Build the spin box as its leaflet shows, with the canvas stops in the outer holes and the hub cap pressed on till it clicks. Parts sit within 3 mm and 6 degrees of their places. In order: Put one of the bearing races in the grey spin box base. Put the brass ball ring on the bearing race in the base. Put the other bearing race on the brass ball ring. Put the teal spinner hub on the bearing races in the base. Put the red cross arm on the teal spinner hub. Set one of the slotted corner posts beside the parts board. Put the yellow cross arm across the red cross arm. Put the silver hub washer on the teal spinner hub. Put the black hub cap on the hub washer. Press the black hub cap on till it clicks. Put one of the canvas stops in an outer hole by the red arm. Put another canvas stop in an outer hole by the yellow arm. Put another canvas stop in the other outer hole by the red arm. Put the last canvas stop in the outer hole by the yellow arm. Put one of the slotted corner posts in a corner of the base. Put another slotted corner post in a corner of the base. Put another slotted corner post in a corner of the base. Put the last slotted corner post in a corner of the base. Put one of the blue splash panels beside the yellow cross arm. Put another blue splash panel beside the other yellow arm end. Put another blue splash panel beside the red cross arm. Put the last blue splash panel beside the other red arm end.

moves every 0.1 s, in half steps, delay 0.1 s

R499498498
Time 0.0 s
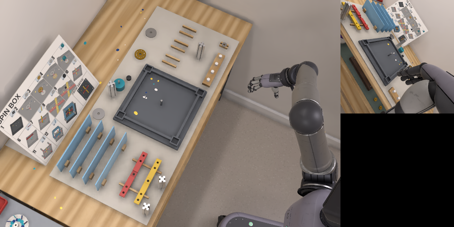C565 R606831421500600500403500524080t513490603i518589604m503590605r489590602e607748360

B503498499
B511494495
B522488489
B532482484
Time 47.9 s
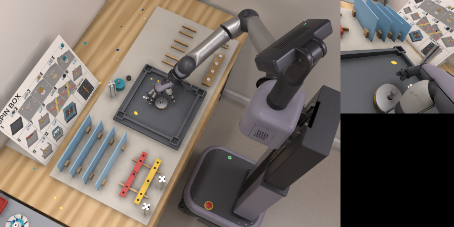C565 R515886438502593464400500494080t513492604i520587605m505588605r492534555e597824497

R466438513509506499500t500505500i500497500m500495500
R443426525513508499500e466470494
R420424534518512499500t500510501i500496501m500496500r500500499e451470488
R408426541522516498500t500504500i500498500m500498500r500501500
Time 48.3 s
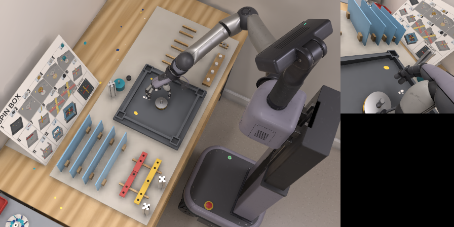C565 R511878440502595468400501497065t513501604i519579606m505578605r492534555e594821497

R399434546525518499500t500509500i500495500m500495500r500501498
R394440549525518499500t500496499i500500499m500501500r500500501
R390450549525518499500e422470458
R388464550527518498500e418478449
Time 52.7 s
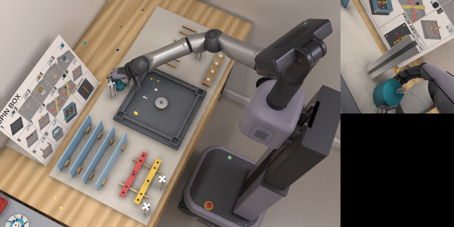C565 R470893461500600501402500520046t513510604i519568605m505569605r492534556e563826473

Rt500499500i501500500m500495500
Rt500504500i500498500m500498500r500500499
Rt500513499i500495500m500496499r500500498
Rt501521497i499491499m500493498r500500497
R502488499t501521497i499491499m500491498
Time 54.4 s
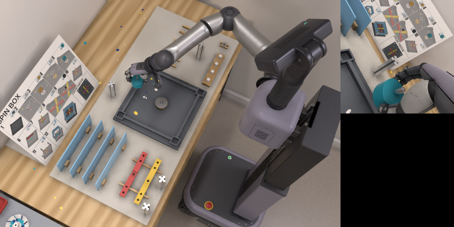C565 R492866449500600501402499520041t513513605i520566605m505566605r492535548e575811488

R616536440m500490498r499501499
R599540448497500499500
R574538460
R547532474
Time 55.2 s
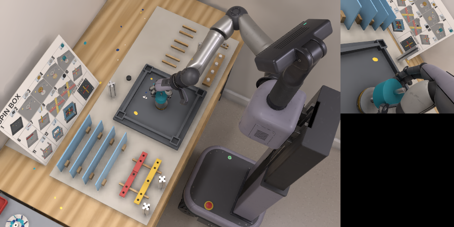C565 R515875438500600500402500520041t513513605i520566605m505566605r491536547e584816493

hold
hold
hold
R499500498
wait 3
R502508496502500499500
R504514495
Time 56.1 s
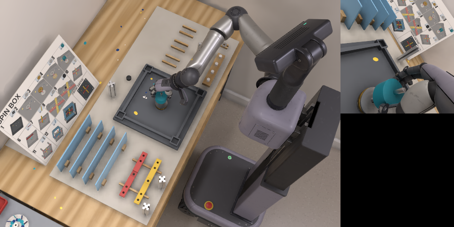C565 R515875438500600500402500520041t513513605i520566605m505566605r491536547e584816493

R504518495501500497500
R502516496
R501514497
R499514498
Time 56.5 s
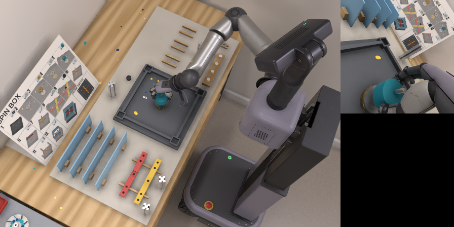C565 R515878438501600500402501520041t513513605i520566605m505566605r491536547e583817492

R499516498
R499518498
R501520497
R501520497e501516497
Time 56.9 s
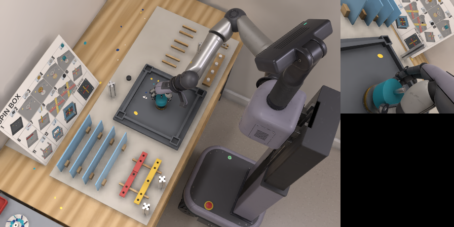C565 R515881438501600500402501520041t513513605i520566605m505566605r491536547e583818492

R501518497e501516497
R499512498
hold
hold
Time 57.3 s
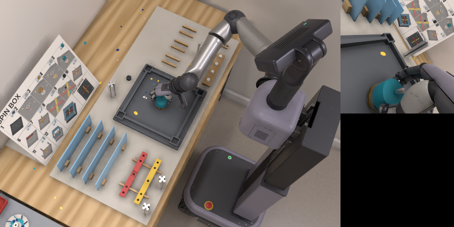C565 R515884438501600500402501520041t513513605i520566605m505566605r491536547e583821492

hold
Rt501511498i499495499m500495499
Rt500501500i500500501m500499500
R501498497t500499500i500502500m500502500
R501494497t500498500i500503500m500503500
R501484497t500497500i500504500m500504500
R499470498t500493500i500506500m500506500r500499502
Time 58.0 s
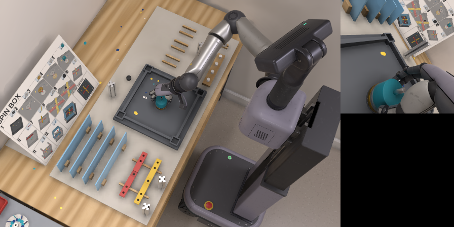C565 R515884438501600500402501520046t513510605i520569605m505569605r491536547e583821492

R501450497t500495500i500504500m500504500r500499504
R501434497r500500505
R501434497r501499505
R499444498r501499504
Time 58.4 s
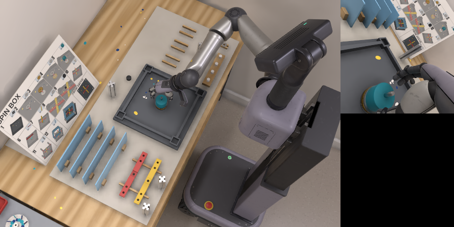C565 R515876438501600500402501520056t513505605i520573605m505573605r491535551e583817492

R501464497r500499504
hold
hold
hold
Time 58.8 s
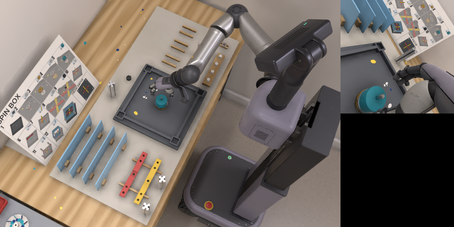C565 R515870438501600500402501520056t513505605i520573605m505573605r491534555e583813493

hold
B500501500
B496508500
B490522500
R500498493 B483536500
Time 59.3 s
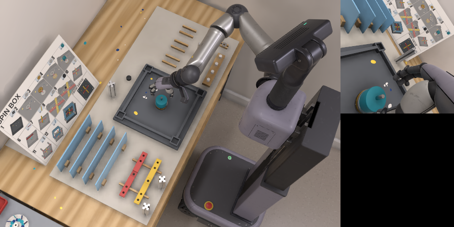C565 R515870437501600500402501520056t513505605i520573605m505573605r491534555e583813492

B479546500
B477549500
B479545500
B483535500
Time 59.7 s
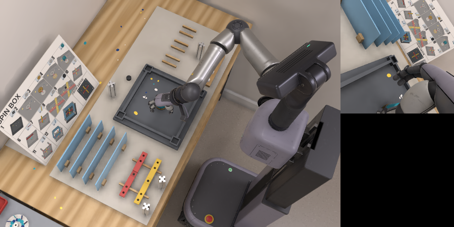C565 R515870417501600500402501520056t513505605i520573605m505573605r491534556e583813472

B490521500
hold
hold
hold
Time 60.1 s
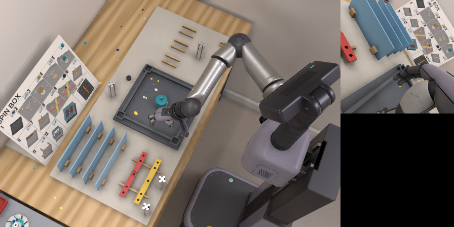C565 R515870405501600500402501520056t513505605i520573605m505573605r491534556e583813461

hold
hold
R492502479500502500500t500503500i499497500m500497500
R482506466500506500500t500510500i499495500m500495500
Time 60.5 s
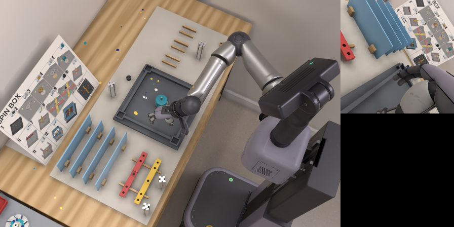C565 R515870407501600500402501520056t513505605i520573605m505573605r491534556e583813462

R465514442500512500500t500510500m500495500
R453518421501516502500t500504500i500495500m500495500
R443520404501518502500t500503500i500495500m500495500e404528417
R439522394501520502500t500501500i500499500m500499500e405534403
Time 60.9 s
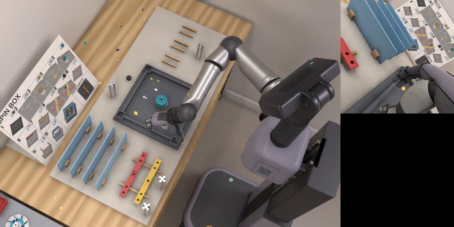C565 R510872399501600500403501525042t513513605i520568605m505568605r491534556e574815456

R437526391501520502500t500508499i500497500m500497499r500500499
R439530390501520502500t500502500i500498500r501500500
R443536397501520502500t500509498i500494499m500494499r500500499
R449540407501518502500t500497500i500499500m500499501r500500501
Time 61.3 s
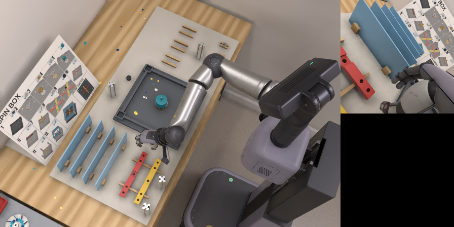C565 R500876382501600500407501536034t513518604i520564605m505564605r491534555e559820439

R461542430501514502500e467534413
R475540454
R488528477m500501500
R497514490499502503500
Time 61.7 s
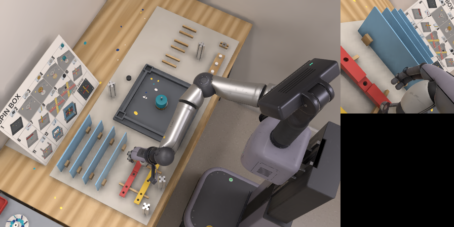C565 R492883370501600501410500544035t513516604i520563605m505563606r491534556e552825423

hold
hold
R500500500500500500500
hold
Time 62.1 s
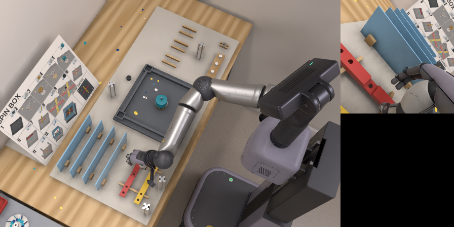C565 R492885368500600500411500545036t513515604i520563605m505564605r491534556e552826422

hold
hold
R502498499
hold
R503498501
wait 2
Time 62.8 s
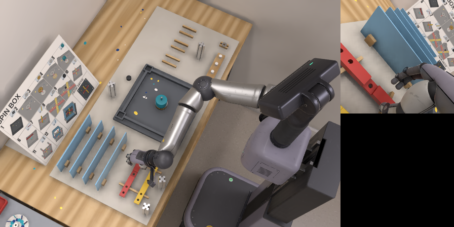C565 R492885368500600500411500545036t513515604i520563605m505564605r491534556e552826422

hold
hold
R501510502
R502524503
R502536503
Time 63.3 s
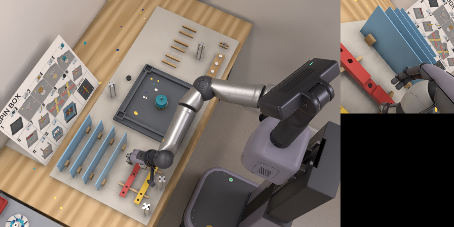C565 R492885369500600500411500545036t513515604i520563605m505564605r491534556e552826422

R501538502
R502530499
R502520499
R502510499
